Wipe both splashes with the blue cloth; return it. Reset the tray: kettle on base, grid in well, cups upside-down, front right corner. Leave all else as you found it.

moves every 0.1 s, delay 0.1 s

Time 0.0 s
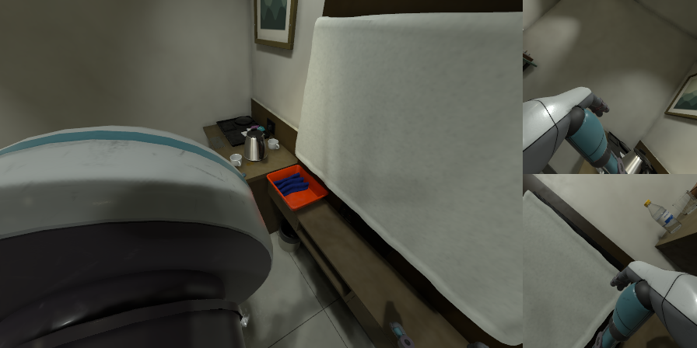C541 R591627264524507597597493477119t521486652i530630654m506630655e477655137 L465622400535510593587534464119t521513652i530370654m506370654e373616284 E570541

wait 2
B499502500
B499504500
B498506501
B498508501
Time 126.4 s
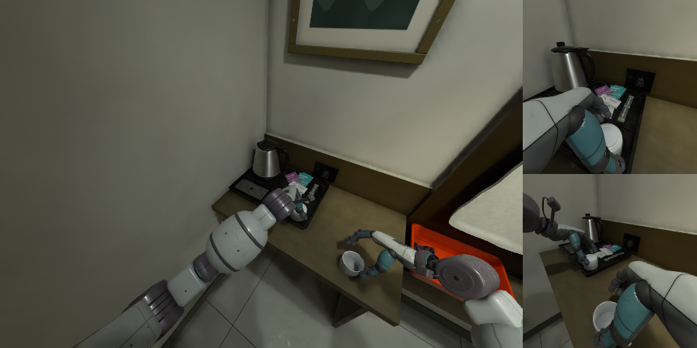C542 R582658317450586499497500600087t521504653i530611655m506612655e631629180 L543657372551586507512501401084t521494653i530390655m505389654e429650278 E502542

R497521500 L485458499494501490500
R498516499 L479465499490502482500
R498509499 L475476499487502475500
L473486498486502471500
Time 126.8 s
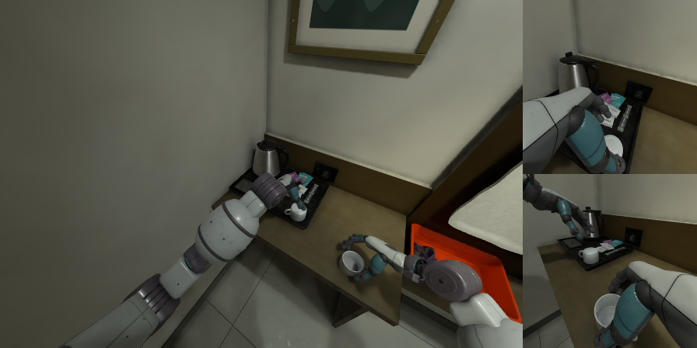C542 R580666317450587498497500600087t521504653i530611655m506612655e628631179 L538641372562579501511493401084t521494653i530390655m505389654e425648280 E502542

L474487498485502469500
L475489498485502469500
L476489499484502469500
L476490498484502469500
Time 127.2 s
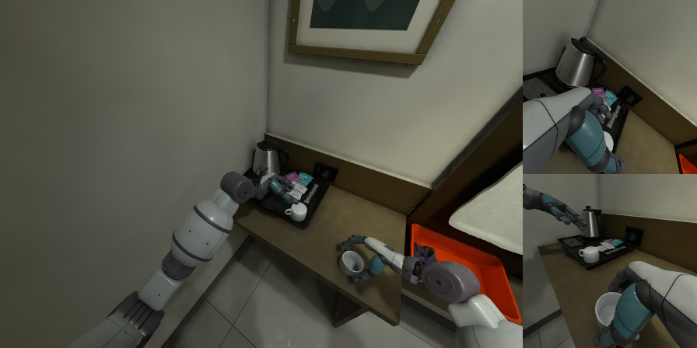C542 R580667317450587498497500600087t521504653i530611655m506612655e628631179 L529634370588546486500470405084t521494653i530390655m505389654e417651269 E502542

L476490498485502469500
L477491497485502469500
L478490497485502469500
L480490496485502469500
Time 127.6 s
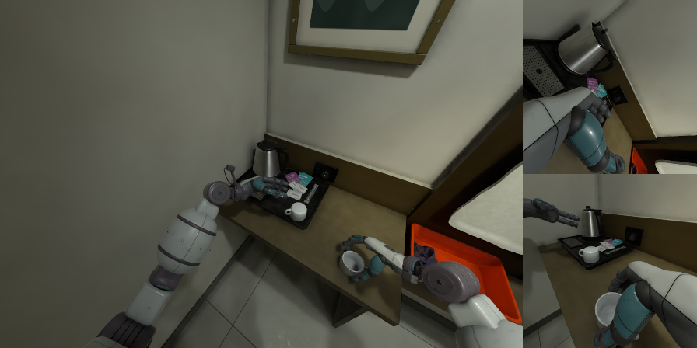C542 R580667317450587498497500600087t521504653i530611655m506612655e628631179 L520627369597502477481455413084t521494653i530390655m505389654e415655259 E502542

L481491495484502469500
L482491495484502469500
L482490495485502470500e515508479
L485491495487502473500e506505484
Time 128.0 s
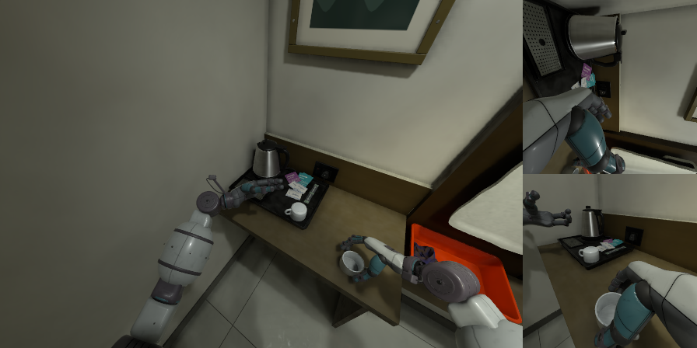C542 R580667317450587498497500600087t521504653i530611655m506612655e628631179 L511621367588457479458450424084t521494653i530390655m505389654e424660249 E502542

L487493496489502478500e500503488
R500500500 L492496497492501485500e502503492
L497498499497501492500e500501496
hold
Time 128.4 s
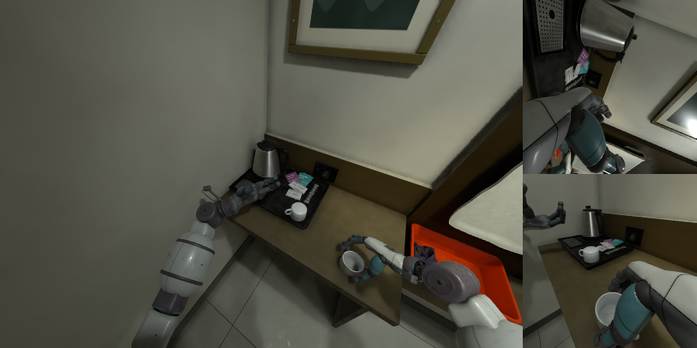C542 R580666317450587498497500600087t521504653i530611655m506612655e628631179 L505616366570430486441455433084t521494653i530390655m505389654e425661244 E502542

L501501500500500500500
hold
hold
hold
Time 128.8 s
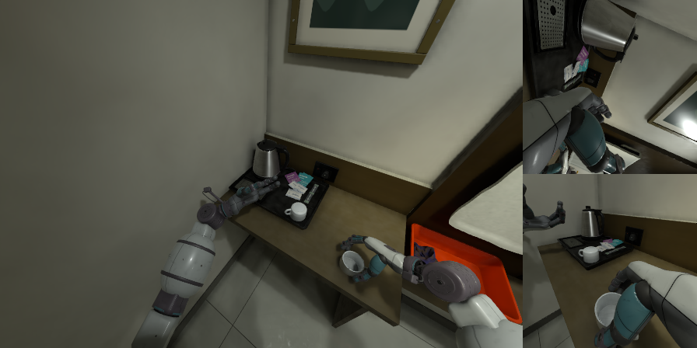C542 R580666317450587498497500600087t521504653i530611655m506612655e628631179 L505616366568428487440456433084t521494653i530390655m505389654e424661243 E502542

hold
L501500500
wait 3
Rt500502500i500497500m500497500
Rt500504500i500495500m500495500
Rm500495500
Rt500504500i500495500m500495500
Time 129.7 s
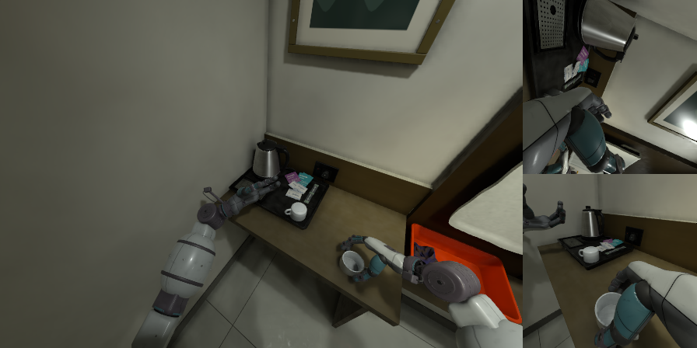C542 R580666317450587498497500600083t522506653i530609655m506609655e628631179 L505616366568428487440456433084t521494653i530390655m505389654e424661243 E502542

Rt500504500i500495500m500495500
Ri500495500m500495500
Rt500504500i500495500m500495500
Rt500504500i500495500m500495500
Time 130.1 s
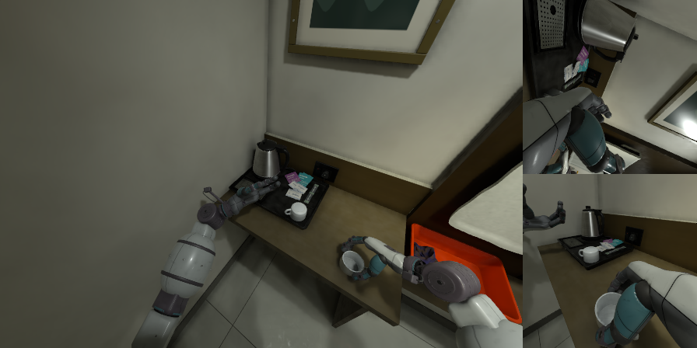C542 R580666317450587498497500600072t522510653i530603655m506603655e628631179 L505616366568428487440456433084t521494653i530390655m505389654e424661243 E502542

Rt500499500i500495500m500495500
Ri500495500m500499500
Ri500495500
Ri500499500
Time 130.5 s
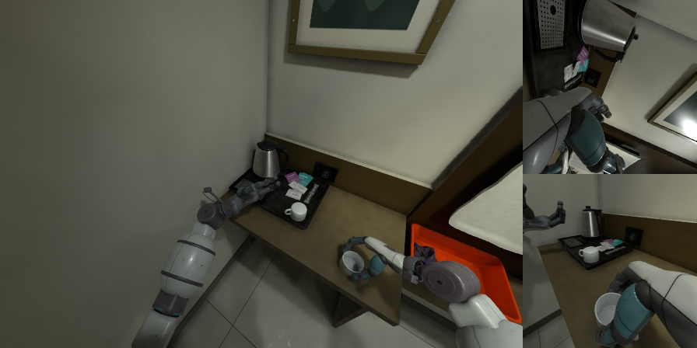C542 R580666317450587498497500600068t522510653i530597655m506599655e628631179 L505616366568428487440456433084t521494653i530390655m505389654e424661243 E502542

Rt500506500i500498500m500497500 L500500499
Rt500512499i500495499m500495499
Rt501516499i500491499m500494499
hold
Rt500516499i500489499m500493499
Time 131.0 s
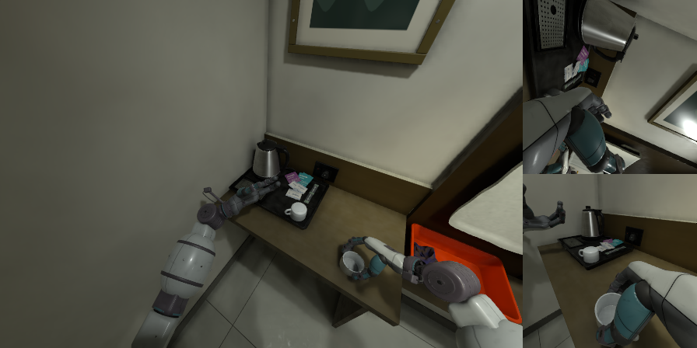C542 R580666317450587498497500600064t522512653i530595655m506598655e628631179 L505616366568428487440456433084t521494653i530390655m505389654e424661243 E502542

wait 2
R498484498 Lt500503500i500496500m500497500
R495467496501500501500
R491455498502500503500
R486455502504500507500e500501504 L500500500
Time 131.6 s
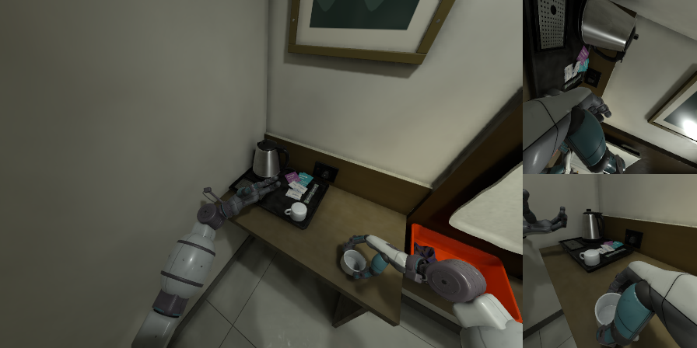C542 R579660316450586499497500600064t521512653i530594655m506597655e630630179 L505616366568428487440456433089t521496653i530387655m505387654e424661243 E502542

R477456512508499513500e489513508
R468458521512499520500
R462461528515500524500
R460465532516500526500
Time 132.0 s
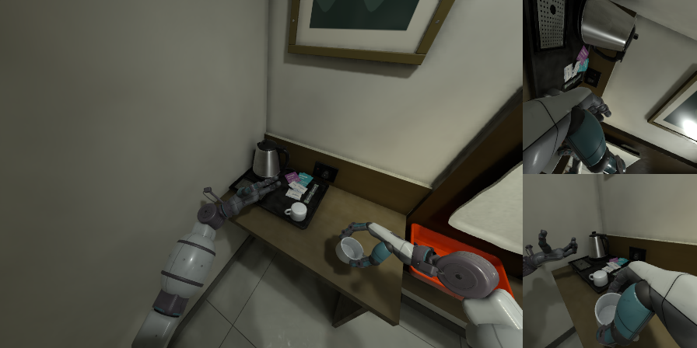C542 R570642321436577507497489599064t521512653i530594655m506597655e626634182 L505616366568428487440456433090t521497653i530386655m505387654e424661243 E502542

R459467533517500526500e453539523
R458467533517500527500e445540527
R457467533517500527500e437540530
R457468534516500527500e430537534
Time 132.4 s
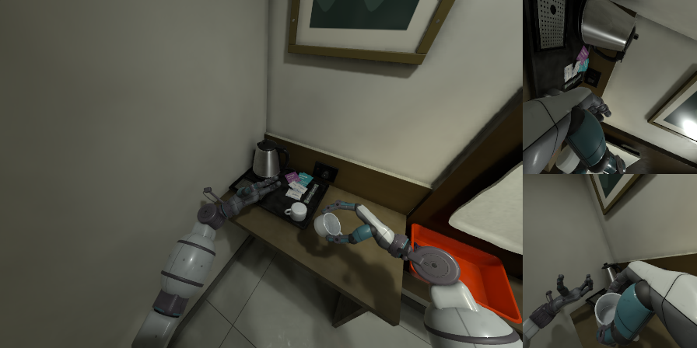C542 R553627334414546520504468595064t521512653i530594655m506597655e609648191 L505616366568428487440456433090t521497653i530386655m505387654e424661243 E502542

R457470533515500526500t502516499i499491498e424533536
R458470532515500524500e431525536
R464475526513500520500e455515530
R474481520510501515500e477507523
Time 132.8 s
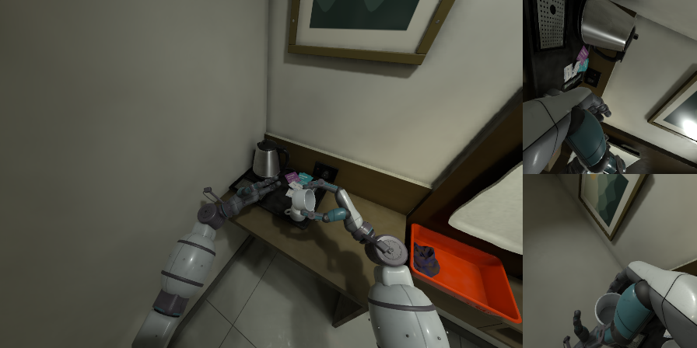C542 R535612347403508525518452586064t522512653i530594654m506597655e581662205 L505616366568428487440456433090t521497653i530386655m505387654e425661243 E502542

R487491511505501509500e490503512
R496496503
hold
hold
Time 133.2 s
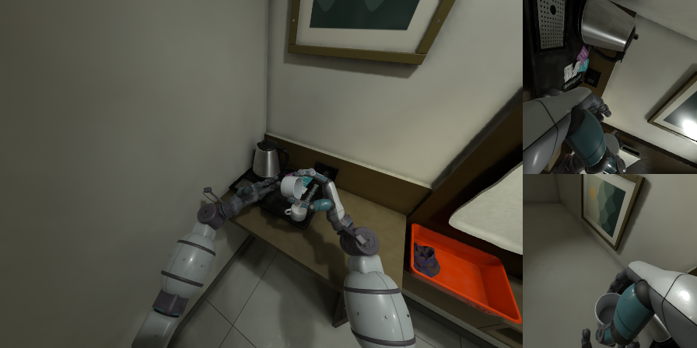C542 R528606352404491525526448581064t522512653i529594654m506597655e575663211 L505616366568428487440456433090t521497653i530386655m505387654e424661243 E502542

R500500500
hold
L502500499
L510496494
L519491489e497500497
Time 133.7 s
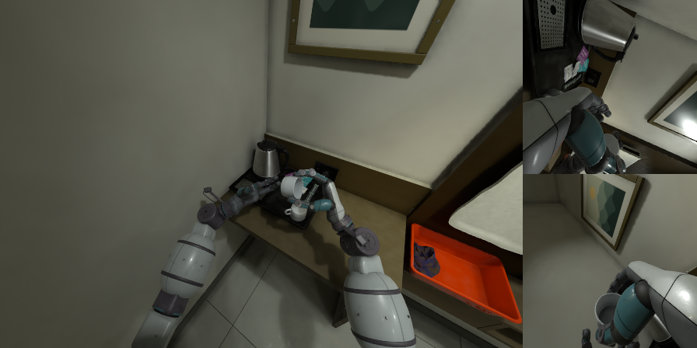C542 R528606352404491526526448581064t522512653i529594654m506597655e575663211 L505616366568428487440456433090t521497653i530386655m505387654e424661243 E502542

L524489486e491498499
L523489486e492499499
L521491487e499500497
L519492489
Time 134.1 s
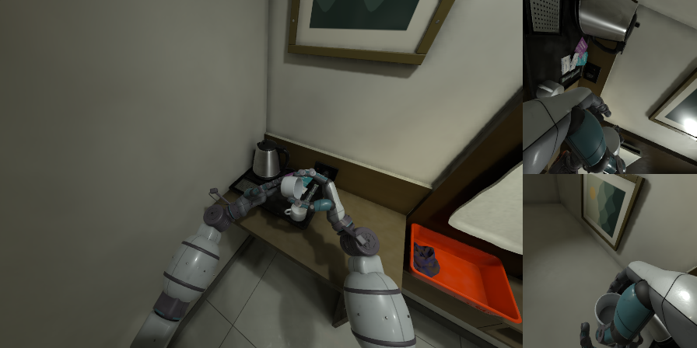C542 R528606352404491526526448581064t522512653i529594654m506597655e575663211 L514612361568428486440456433090t521497653i530386655m505387654e423661242 E502542

Rt500516499 L517492489
L516493490
L510495494
hold
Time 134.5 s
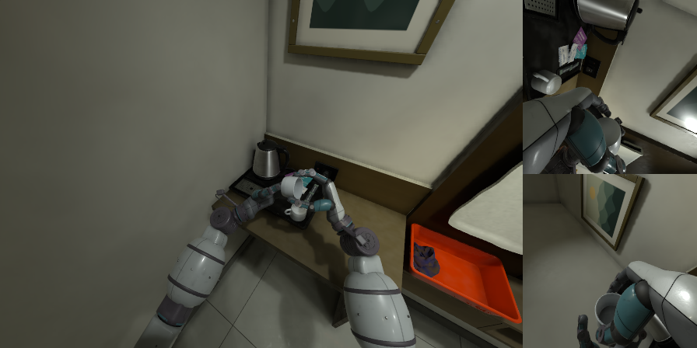C542 R528606352404492526526448581064t522512653i529594654m506597655e575663211 L521610356568428487440456433090t521497653i530386655m505387654e424661241 E502542

L500501500
hold
hold
hold
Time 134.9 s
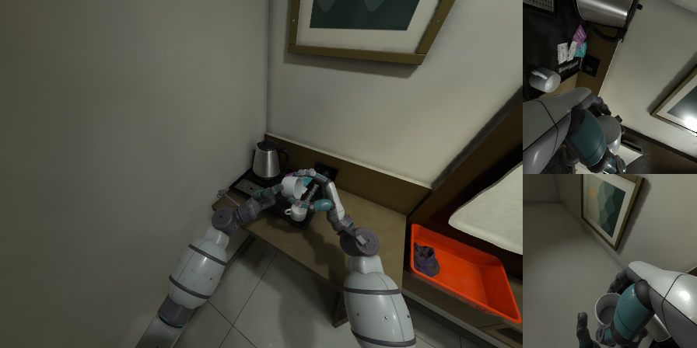C542 R528606352404492526526448581064t522512653i529594654m506597655e575663211 L522609356568428487440456433090t521497653i530386655m505387654e424662241 E502542

Lt500497500m500502500
Lt500494500i500504500m500505500
Lt500494500
Lt500494500m501500500
Lt500495500i500504500m500499500
Lt500495500m500499500
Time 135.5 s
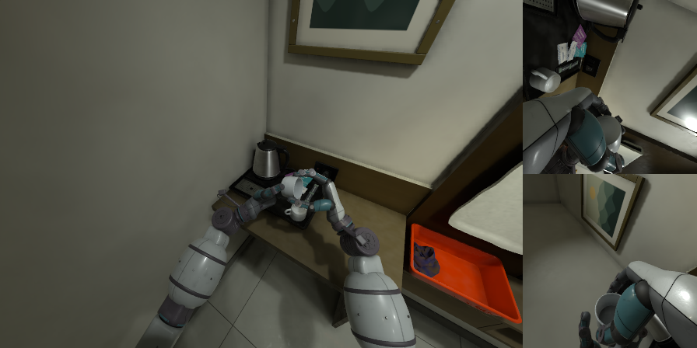C542 R528606352404492526526448581064t522512653i529594654m506597655e575663211 L522609356568428487440456433080t522490653i530390655m506389654e424662241 E502542

Lt500496500i500504500
Lt500496500i500504500
Lt500496500
Li500499500
Lt500497500
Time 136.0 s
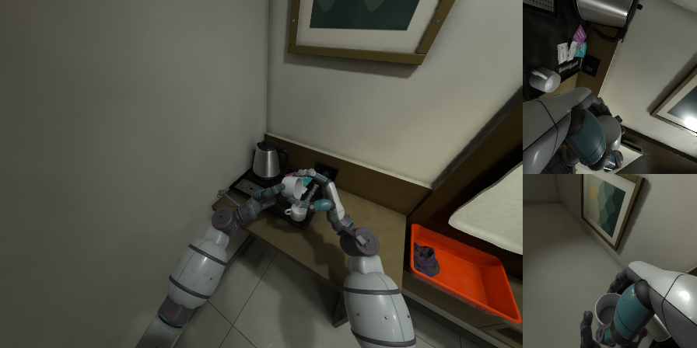C542 R528606352404492526526448581064t522512653i529594654m506597655e575663211 L522609356568428487440456433073t522485653i530394655m506388654e424662241 E502542

Lt500497500
hold
Lt500497500i500499500
hold
Rt499516499i500491499
Lt499498500i500499500
hold
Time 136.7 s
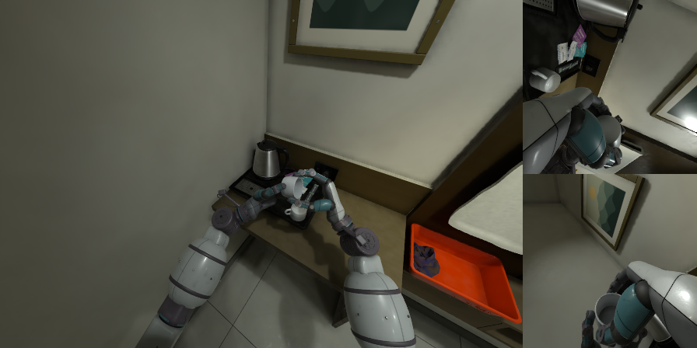C542 R528606352404492526526448581064t522512653i529594654m506597655e575663211 L522609356568428487440456433069t522480653i530392655m506388654e424662241 E502542

hold
Lt500499500i500499500
Lt500499500
hold
Lt500499500i500499500
Lt500499500
hold
Lt500503500
Lt500499500i500502500m500502500
Lt501494499i500505500m500503500
Lt501488498i500508500m500505500
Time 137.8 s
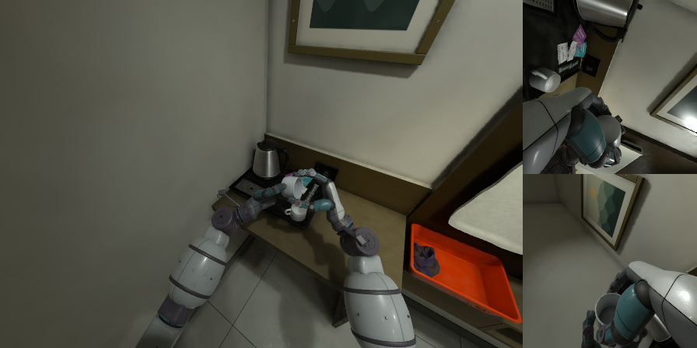C542 R528606352404492526526448581064t521512653i530594654m506597655e575663211 L522609356568428487440456433068t521478653i530391655m506388655e424662241 E502542

hold
Lt500490499i500507500m500507500
Lt500490499
Li499507500
Lt500489498m500507499
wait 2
Rt501508500i500496500m500497499
Rt500501500i500500501m500499500
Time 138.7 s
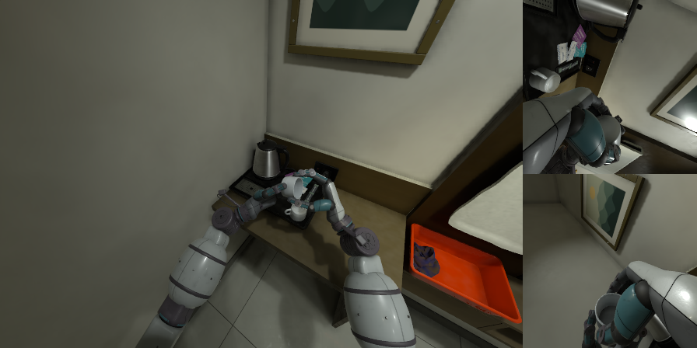C542 R528606352404492526526448581064t521511653i530594654m506597655e575663211 L522609356568428487440456433062t521474653i530395655m505389654e425662241 E502542

Rt500499500i500501500m500501500
hold
Rt499500500i500501499m500501500
Rt500499500i500502500m500502500
Rt500496500i500505500m500505500
Rt501493500i500512500m500510500
